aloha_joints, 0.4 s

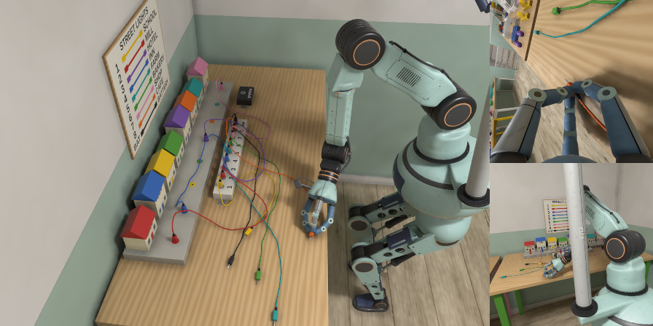R joints -17 39 134 125 54 -5, 329 298 782, 21 79 -58, -15 -56 -82, 2, tips 0 -4 142, 11 3 145, -10 2 145. Torso joints 211. Base. Camera 410 1077 1790, 11 -71 -69, -99 -13 -2
[-0.295, 0.677, 2.341, 2.174, 0.939, -0.086, 0.01, 0.000, -0.004, 0.142, 0.011, 0.003, 0.145, -0.010, 0.002, 0.145, 0.211, 0.000, 0.000, 0.000]

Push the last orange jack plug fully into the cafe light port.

[-0.299, 0.571, 2.374, 2.132, 0.898, -0.010, 0.13, 0.000, 0.011, 0.132, -0.019, -0.010, 0.122, 0.019, -0.010, 0.122, 0.211, 0.000, 0.000, 0.000]
